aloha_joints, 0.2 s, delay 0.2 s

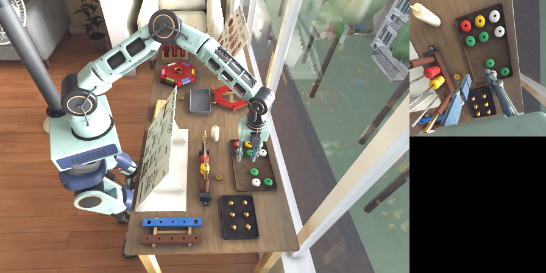R joints 4 54 -43 81 39 61 -122, 535 -284 129, -2 1 -100, 93 -37 -2, 42. Torso joints 375. Base. Camera 140 -758 921, 27 60 -75, 92 -39 2
[0.065, 0.949, -0.743, 1.405, 0.677, 1.070, -2.132, 0.31, 0.375, 0.000, 0.000, 0.000]

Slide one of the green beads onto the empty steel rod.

[0.134, 1.138, -0.709, 1.178, 0.737, 1.080, -2.084, 0.31, 0.375, 0.000, 0.000, 0.000]
